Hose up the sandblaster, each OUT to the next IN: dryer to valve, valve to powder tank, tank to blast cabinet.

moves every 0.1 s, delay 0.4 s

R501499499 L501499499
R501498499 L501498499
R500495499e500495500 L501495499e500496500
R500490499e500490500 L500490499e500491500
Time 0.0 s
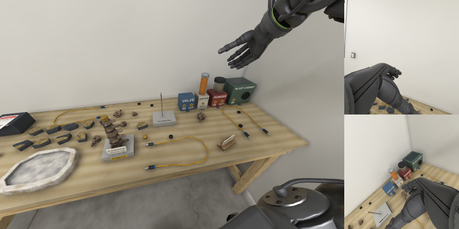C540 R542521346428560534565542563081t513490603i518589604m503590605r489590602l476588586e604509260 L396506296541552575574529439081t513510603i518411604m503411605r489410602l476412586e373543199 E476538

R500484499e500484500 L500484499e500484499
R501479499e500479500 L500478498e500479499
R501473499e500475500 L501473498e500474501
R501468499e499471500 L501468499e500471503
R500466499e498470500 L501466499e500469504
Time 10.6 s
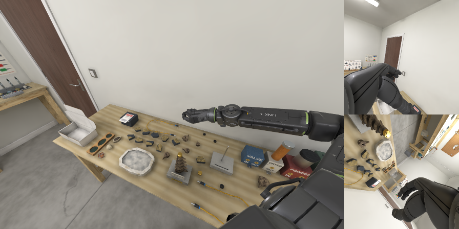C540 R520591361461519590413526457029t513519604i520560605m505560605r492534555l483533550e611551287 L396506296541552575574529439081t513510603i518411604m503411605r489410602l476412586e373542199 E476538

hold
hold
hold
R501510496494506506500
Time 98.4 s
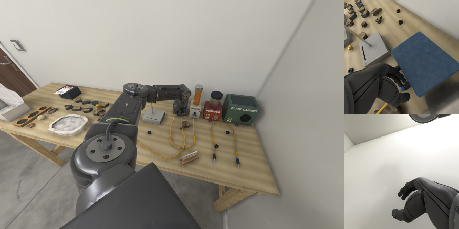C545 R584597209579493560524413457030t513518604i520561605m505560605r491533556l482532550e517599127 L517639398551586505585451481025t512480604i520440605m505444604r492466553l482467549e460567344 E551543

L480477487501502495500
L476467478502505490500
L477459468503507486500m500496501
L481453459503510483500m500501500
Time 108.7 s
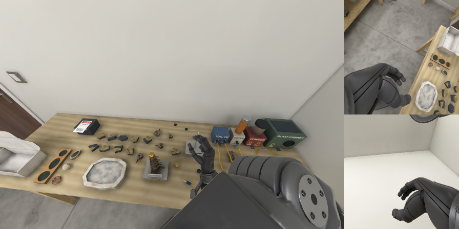C545 R518597309444493583544413522030t513518604i520561605m505560605r491533556l482532550e597599238 L378586236519557580544422545030t512482604i520440605m505439605r492466555l482467550e402550140 E464543

R501505504495501500500
R501513509490502501500
R502527512483504500500
R503541514478506500500
R505551513473507498500
R505556511470506496500e487504478
R506556508468505495500
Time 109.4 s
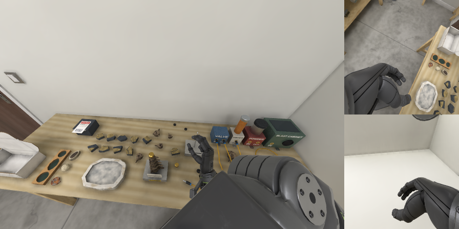C545 R518598310445496583544414525030t513518604i520561605m505560605r491533556l482532550e596599238 L378586236519557580544422545030t512482604i520440605m505439605r492466555l482467550e402550140 E464543

R506554504466504494500
R505552500466502494500
R503551496467500495500
R501551492468499496500
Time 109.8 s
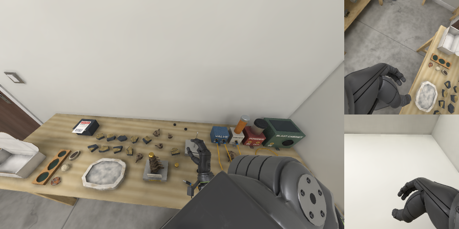C545 R519612315450518585545422543030t513518604i520561605m505560605r491533556l482532550e593601233 L378586236519557580544422545030t512482604i520440605m505439605r492466555l482467550e402550140 E464543

R499551490468499497500
R499550489468501497500e495505500
R498547488469504495500e494509505
R500541487470507492500e491514508
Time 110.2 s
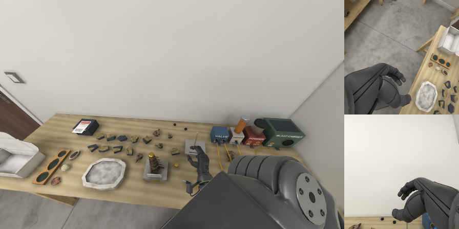C545 R521630315455550574543439567030t513518604i520561605m505560605r491533556l482532550e589601227 L378586236519557580544422545030t512482604i520440605m505439605r492466555l482467550e402550140 E464543

R501535486471509488500e486517507
R501527483471509485500e483520506
R501522480471508483500e479521505
R500518478473506484500e478520504
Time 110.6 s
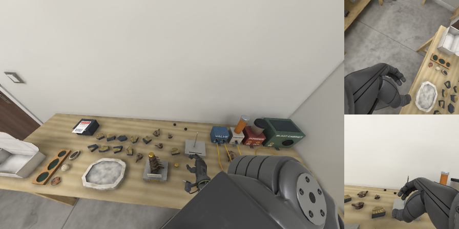C545 R521647311457573554542463583030t513518604i520561605m505560605r491533556l482532550e587602226 L378586236519557580544422545030t512482604i520440605m505439605r492466555l482467550e402550140 E464543

R499517478475504486500e479518504
R498519481480502489500
R498521486484501491500
R499516491
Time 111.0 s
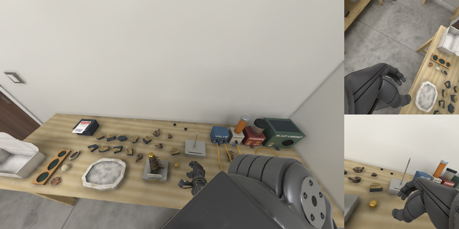C545 R521657306473591532547483587030t513518604i520561605m505560605r491533556l482532550e583608228 L378586236519557580544422545030t512482604i520440605m505439605r492466555l482467550e402550140 E464543

hold
R501504499498500499500
hold
hold
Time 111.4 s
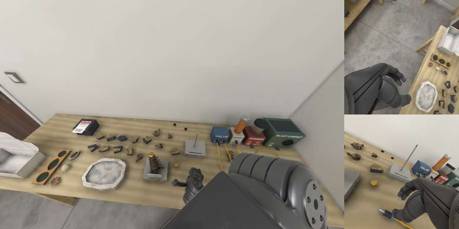C545 R521663299487599511549497587030t513518604i520561605m505560605r491533556l482532550e577613229 L378586236519557580544422545030t512482604i520440605m505439605r492466555l482467550e402550140 E464543

hold
hold
hold
hold
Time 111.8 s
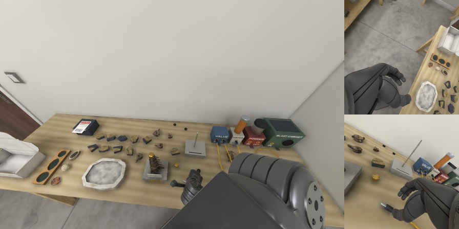C545 R521666297489599506549500587030t513518604i520561605m505560605r491533556l482532550e575614229 L378586236519557580544422545030t512482604i520440605m505439605r492466555l482467550e402550140 E464543

R501500501
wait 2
R503511501500498500500
R505523502500496500500
R506531502500495500500
R506533502500495501500
R505530502500496501500e505501509
R504525501499497500500
R503519501
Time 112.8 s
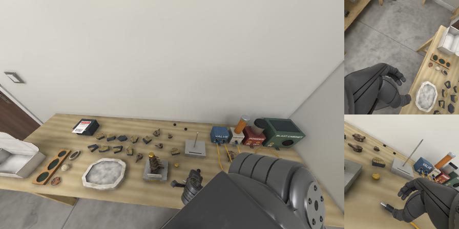C545 R522668298490599506547500588030t513518604i520561605m505560605r491533556l482532550e576614230 L378586236519557580544422545030t512482604i520440605m505439605r492466555l482467550e402550140 E464543

R502513500
hold
hold
hold
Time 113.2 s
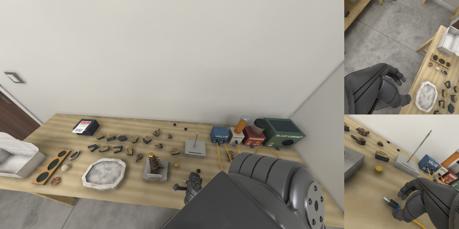C545 R523678298489599506543500590030t513518604i520561605m505560605r491533556l482532550e577614232 L378586236519557580544422545030t512482604i520440605m505439605r492466555l482467550e402550140 E464543

hold
Rt500504500i500497500m500496500
hold
Rt500504500i500497500
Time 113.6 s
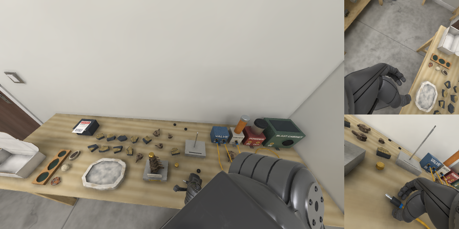C545 R523681298489599505542500591030t513518604i520561605m505560605r491533556l482532550e577615233 L378586236519557580544422545030t512482604i520440605m505439605r492466555l482467550e402550140 E464543

Rt500504500i500497500m500496500
Ri500497500
Rt500503501i500497501m500496501
Rt500503501i500497501m500496501
Rt500504500i500496500
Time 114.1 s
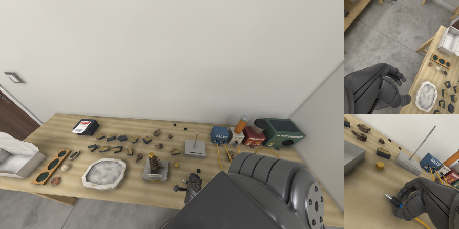C545 R523681298489599505542500591023t513522604i520558605m506557605r491533556l482532550e577615233 L378586236519557580544422545030t512482604i520440605m505439605r492466555l482467550e402550140 E464543

Rt500506499i500494499m500495500
Rt500507500i500494500m500495500
Rt500501500i501500500m500495500
R500501500500500501500t500504498i500499499m499499499
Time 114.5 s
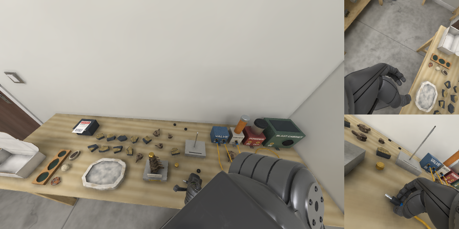C545 R523681298489599505542500591016t513526605i520554606m506554605r491533556l482532550e577615233 L378586236519557580544422545030t512482604i520440605m505439605r492466555l482467550e402550140 E464543

R500502500t501511496i499496498m499497498r500501498l500501499
Rt502516494i498493498m499495497r500500497l501500498
R501496501501500500500m500494498
R503486503502501500500i499492498r500500498l501500498
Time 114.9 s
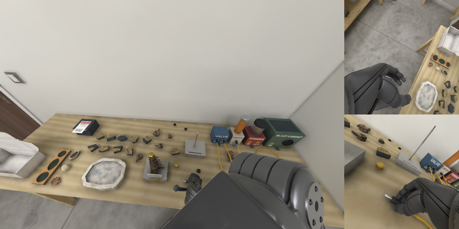C545 R523681298489599505542500591012t513527606i520552606m506551606r491533556l482532550e577615233 L378586236519557580544422545030t512482604i520440605m505439605r492466555l482467550e402550140 E464543

R507473508505502499500i499492497r500500498l501500498
R514461516510504499500r500500498
R522453523515507497500t501514495m499493497r500500498l500500498e511489495
R531449530520509496500e508488489
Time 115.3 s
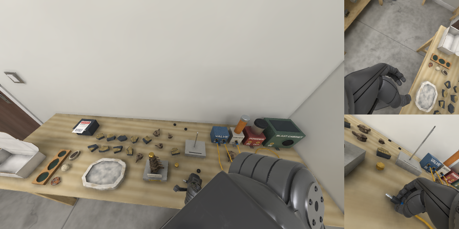C545 R523681298489599506542500591009t513530604i519552606m505551605r492533553l483533548e577614232 L378586236519557580544422545030t512482604i520440605m505439605r492466555l482467550e402550140 E464543

R538448532523511495500r500500498l500500498
R543449534525512494500
R548451532525513493500r500501498l500501498
R552454530524515492500e507490492
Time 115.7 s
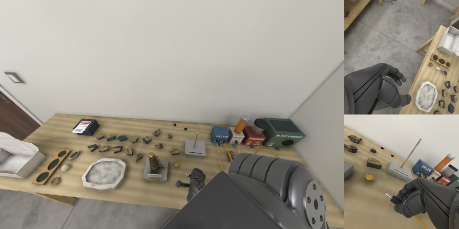C545 R527669304491598516547489588009t513529604i520552605m505551605r492533551l483533546e579612231 L378586236519557580544422545030t512482604i520440605m505439605r492466555l482467550e402550140 E464543

R559460526520517492500e502492489
R566467522516519493500
R572476517511521496500m500494497r500501499l500501499
R576485513505521500500e507490495
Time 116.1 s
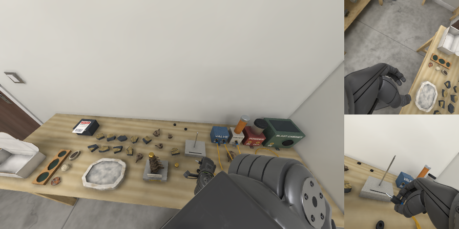C545 R541653314501591541555466576009t513529604i520552605m505551605r492534549l482533544e581609227 L378586236519557580544422545030t512482604i520440605m505439605r492466555l482467550e402550140 E464543

R577493509500521504500e512488499
R575499506495520509500e516486503
R570505504492519513500r499501499e512490503
R565509504489518516500e506496504
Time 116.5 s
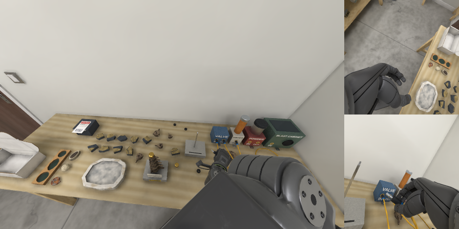C545 R561643321515583553566451557009t513529604i520552605m505551605r492535548l482534543e583606224 L378586236519557580544422545030t512482604i520440605m505439605r492466555l482467550e402550140 E464543

R561513504488517518500e508497509
R558517505487516519500e518492518
R556521507487516519500e524490525
R557525508487517519500e524491531
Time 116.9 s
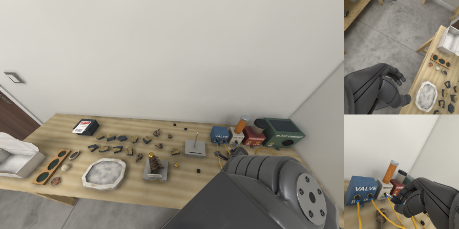C545 R584643323517587546581461544009t513529604i520552605m505550605r491536547l482535542e587601224 L378586236519557580544422545030t512482604i520440605m505439605r492466555l482467550e402550140 E464543

R557527510487518520500e521495535
R557529511487519520500e518498538
R555529512488519520500
R551528512489518520500
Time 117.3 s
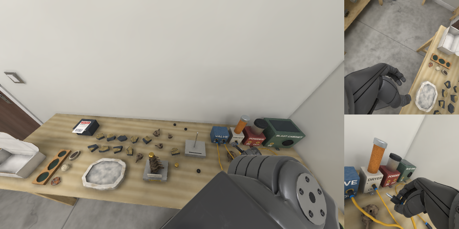C545 R601649324505595531593484533009t513529604i520552605m505550605r491536547l482535542e591600228 L378586236519557580544422545030t512482604i520440605m505439605r492466555l482467550e402550140 E464543

R545526512491517519500
R537523513494515517500
R528519513496513513500t500513495i499491497
R520516513497509509500
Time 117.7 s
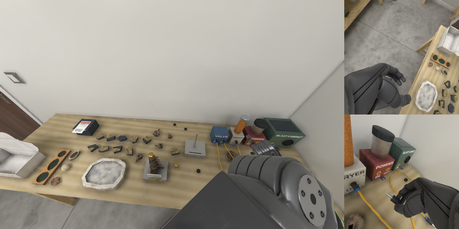C545 R618658327489598518599509514009t513529604i520552605m505550605r491536547l482535542e597598239 L378586236519557580544422545030t512482604i520440605m505439605r492466555l482467550e402550140 E464543

R512512511498506505500
hold
hold
R501501501
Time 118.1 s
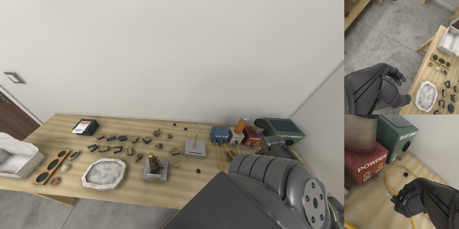C545 R629666330474595514596527497009t513529604i520552605m505550605r491536547l482535542e599600252 L378586236519557580544422545030t512482604i520440605m505439605r492466555l482467550e402550140 E464543

hold
hold
hold
hold
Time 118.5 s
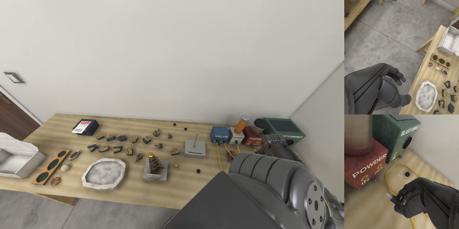C545 R632668333471595514595530493009t513529604i520551605m505550605r491536547l482535542e599601258 L378586236519557580544422545030t512482604i520440605m505439605r492466555l482467550e402550140 E464543

hold
R500501506
R501503513499500500500
R502505522
R502506528498499501500
R503506530498499500500
R502505529498499500500
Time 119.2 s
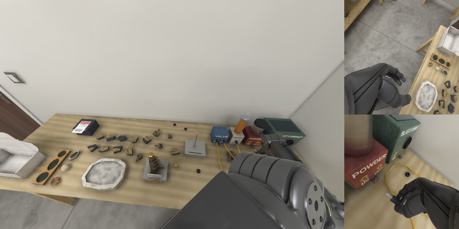C545 R632668333471595514595530493009t513529604i520551605m505550605r491536547l482535542e599601258 L378586236519557580544422545030t512482604i520440605m505439605r492466555l482467550e402550140 E464543

R502503524498500500500
R502501519
R502500514
R501499511
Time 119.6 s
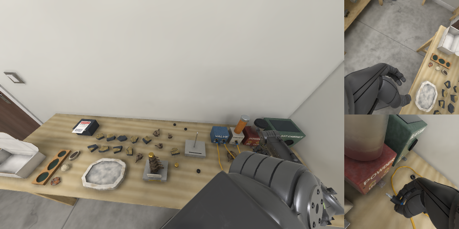C545 R632670340470595512595531493009t513529604i520551605m505550605r491536547l482535542e598601268 L378586236519557580544422545030t512482604i520440605m505439605r492466555l482467550e402550140 E464543

R501500508
R500499507
R501500505
R500499504
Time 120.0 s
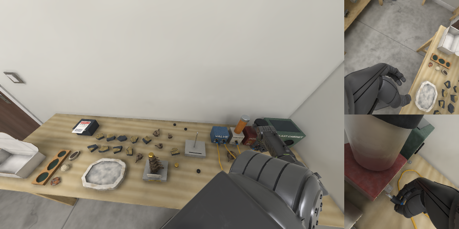C545 R633671347470595510595531492009t513529604i520551605m505550605r491536547l482535542e597600276 L378586236519557580544422545030t512482604i520440605m505439605r492466555l482467550e402550139 E464543

hold
hold
hold
hold
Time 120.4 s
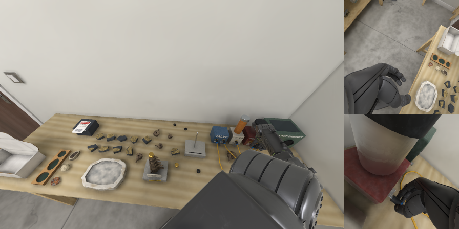C545 R633671350470595510595531492009t513529604i520551605m505550605r491536547l482535542e596600280 L378586236519557580544422545030t512482604i520440605m505439605r492466555l482467550e402550140 E464543

hold
hold
R499499499
hold
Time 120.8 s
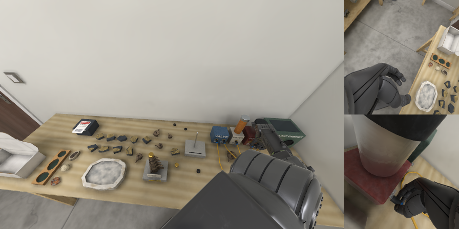C545 R633671350470595510595530492009t513529604i520551605m505550605r491536547l482535542e596600280 L378586236519557580544422545030t512482604i520440605m505439605r492466555l482467550e402550140 E464543

hold
hold
R498499500t500517494i498489496m500493498l500500501
R497499500t502528486i497483492m499488494r500500501
R496499501t504535480i496479490m499484492
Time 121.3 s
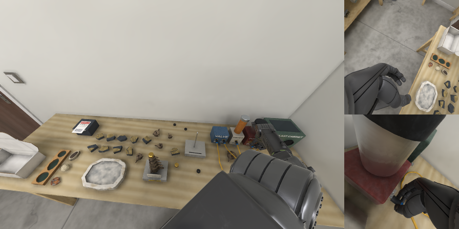C545 R633671350470595510595530492009t513529604i520552605m505550604r491536547l482535542e596600280 L378586236519557580544422545030t512482604i520440605m505439605r492466555l482467550e402550140 E464543

R497499503t504535480m499484491
R498498505502500500500t505536478i497481491m500484490r500500499
R498498507503499500500t505537478i494481492m500483491
R498498508505499500500
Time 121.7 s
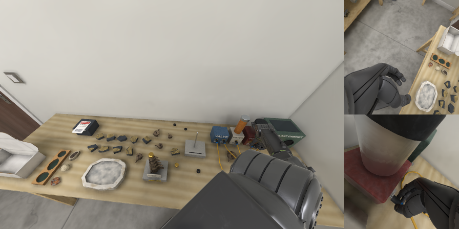C545 R633671350470595510595530492008t513530604i519551605m505549605r491536547l481535543e596600280 L378586236519557580544422545030t512482604i520440605m505439605r492466555l482467550e402550140 E464543

R497499509506499499500
R498499509506500499500i497478491m499482490
R498499510505500499500
R499498512504500500500
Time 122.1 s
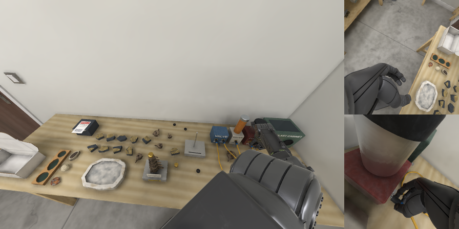C545 R632671352470595512595531493008t513530604i521552605m504549604r491536547l481535543e595600281 L378585236519557580544422545030t512482604i520440605m505439605r492466555l482467550e401550140 E464543

R498498513t505537477i494477490l500500499
R497498513
R496497513
R495497514
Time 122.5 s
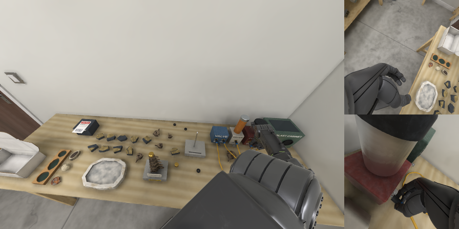C545 R632671353471594516595530494008t514531604i523553606m506549605r491536547l481535543e595601280 L378586236519557580544422545030t512482604i520440605m505439605r492466555l482467550e402550141 E464543

R495497515
R496497516
R496497517
R496497518
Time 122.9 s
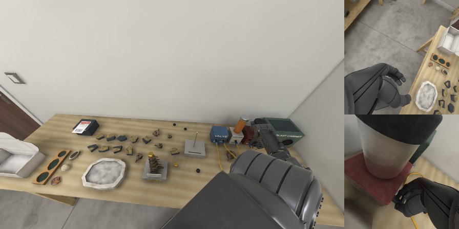C545 R632671354471594517595530493007t513531604i521553606m506550605r491536547l481535542e594601282 L378585236519557580544422545030t512482604i520440605m505439605r492466555l482467550e401550141 E464543

R495497518
R495498516
R494497514
Rm499479489
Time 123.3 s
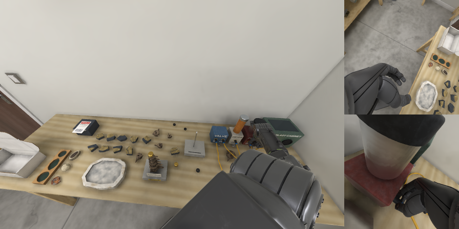C545 R632671356471594516595530493007t512532604i521553606m505550605r491536547l481535542e593601284 L378586236519557580544422545030t512482604i520440605m505439605r492466555l482467550e401550142 E464543

R496496514
hold
hold
hold
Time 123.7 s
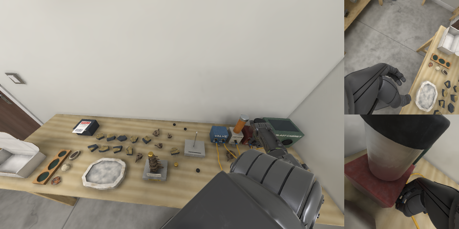C545 R632671357471594516595530493007t512533603i521554606m505552606r491536547l481535542e593601285 L377585236519557580544422545030t512482604i520440605m505439605r492466555l482467550e400550142 E464543

hold
R497497508e503496498
R499498504
R500498499
R501499496
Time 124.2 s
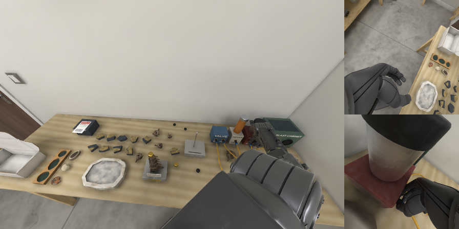C545 R632671357471594516595530493007t511533603i521554606m503552606r491536547l481535542e593601285 L377586236519557580544422545030t512482604i520440605m505439605r492466555l482467550e400550142 E464543

R501499496
R500499496
hold
hold
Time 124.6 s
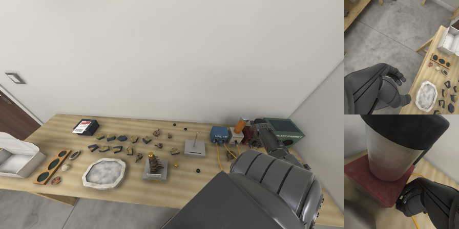C545 R632671355471594517595530493007t511533603i521554606m504552606r491536547l481535542e594600283 L378586236519557580544422545030t512482604i520440605m505439605r492466555l482467550e401550141 E464543

hold
hold
hold
Rt505536478
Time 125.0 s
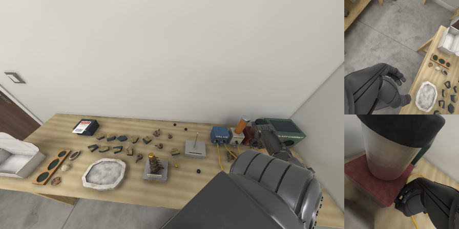C545 R633671353471594518595530494007t513532604i522553606m504551606r491536547l481535542e595600279 L378586236519557580544422545030t512482604i520440605m505439605r492466555l482467550e402550139 E464543

Rt503526486i496483493m500486492r500500501l501500501
Rt500505497i498496497m501499497r500499505l501499502
Rt499489501i500505499m501508500r501497506l501498505
Rt498486500i500507499m500510500r500498507l501498506
Rt498485501i499507500m500510501
Rt499492500i498504500m500504500l500500503
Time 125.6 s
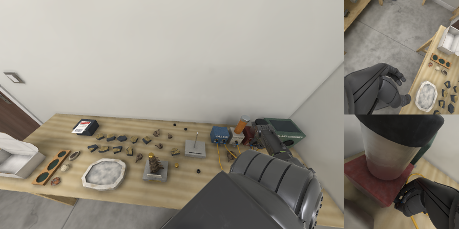C545 R633671353471594518595530495007t514532604i522553606m505551606r491536547l481535542e596600279 L378586235519557580544422545030t512482604i520440605m505439605r492466555l482467550e402550139 E464543

Rt500498500
R500498499
R502491494500499499500t500501500
R504483487501499498500
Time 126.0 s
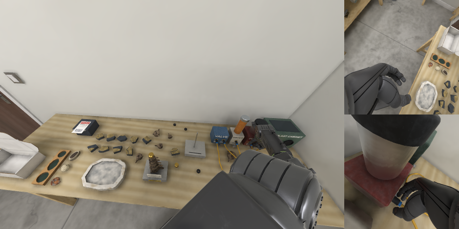C545 R633671353471594518595530495027t512520604i521559605m505560605r492533554l482533548e596601279 L378586236519557580544422545030t512482604i520440605m505439605r492466555l482467550e402550140 E464543

R502475481502496493500t500501500
R497471479504494487500
R487472482507490481500
R477474486509488477500
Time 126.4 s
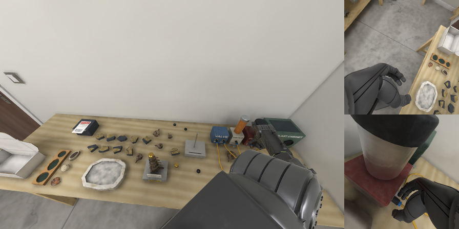C545 R633671353471594518595530495031t512518604i520561605m506561605r491533555l482533550e596600278 L378586236519557580544422545030t512482604i520440605m505439605r492466555l482467550e402550139 E464543

R467474488510485475500
R461472488509484475500e500499457
R455469485509483476500e498498458
R450466483510484478500e491504457
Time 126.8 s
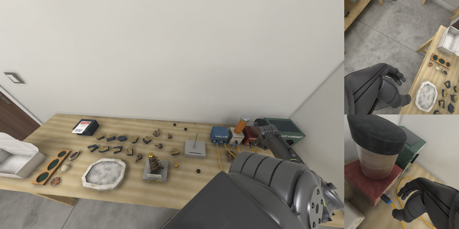C545 R633663347481596520598519501030t512518604i520561605m506561605r491533555l482533550e599599267 L378586236519557580544422545030t512482604i520440605m505439605r492466555l482467550e402550140 E464543

R447465480510484481500e478516454
R447464479510485485500e466525453
R451466480509487489500e463525456
R457469482507488492500e465520462
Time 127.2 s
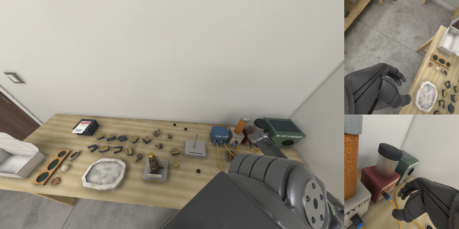C545 R623654344503596527598491518030t512518604i520561605m506561605r491533555l482533550e599599253 L378586236519557580544422545030t512482604i520440605m505439605r492466555l482467550e402550140 E464543

R465475485506491495500
R473481488504492497500
R483488493503495499500
hold
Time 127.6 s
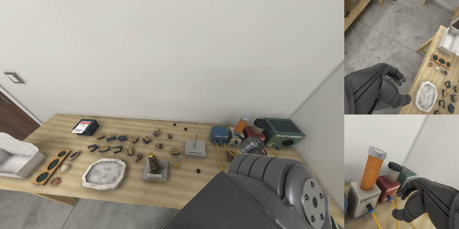C545 R608643338515591538591472531030t512518604i520561605m506561605r491533555l482533550e592605239 L378586236519557580544422545030t512482604i520440605m505439605r492466555l482467550e402550140 E464543

R497498499
hold
hold
hold
